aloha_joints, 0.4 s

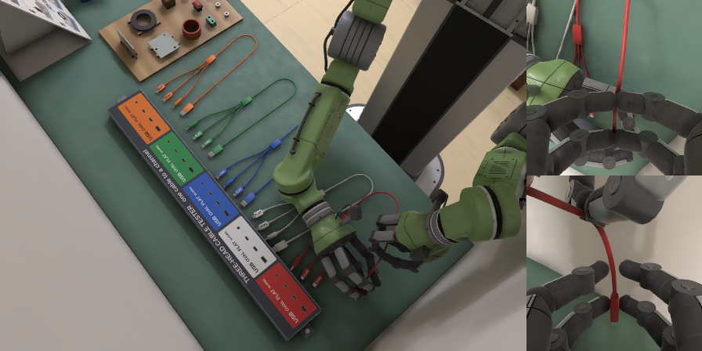R joints -13 -10 43 38 121 -68 -42, 526 119 68, 36 93 -1, 74 -28 61, 8, tips 18 -12 147, 18 12 147, -18 11 147, -18 -11 147. L joints -5 -20 46 98 138 143 54, 455 105 106, 20 -25 -95, -11 95 -28, 0, tips 19 7 132, 18 -5 132, -18 -7 132, -18 7 132. Torso joints 710. Base. Camera 782 -5 980, -32 -17 -93, -61 79 6
[-0.092, -0.341, 0.799, 1.712, 2.416, 2.489, 0.940, 0.00, 0.019, 0.007, 0.132, 0.018, -0.005, 0.132, -0.018, -0.007, 0.132, -0.018, 0.007, 0.132, -0.228, -0.183, 0.744, 0.667, 2.114, -1.190, -0.738, 0.06, 0.018, -0.012, 0.147, 0.018, 0.012, 0.147, -0.018, 0.011, 0.147, -0.018, -0.011, 0.147, 0.710, 0.000, 0.000, 0.000]

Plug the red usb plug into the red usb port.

[-0.092, -0.341, 0.799, 1.712, 2.415, 2.489, 0.939, 0.00, 0.018, -0.008, 0.121, 0.018, 0.016, 0.116, -0.018, 0.016, 0.115, -0.018, -0.016, 0.114, -0.228, -0.183, 0.743, 0.667, 2.114, -1.190, -0.738, 0.06, 0.018, -0.011, 0.146, 0.018, 0.012, 0.147, -0.018, 0.002, 0.145, -0.018, -0.002, 0.145, 0.710, 0.000, 0.000, 0.000]
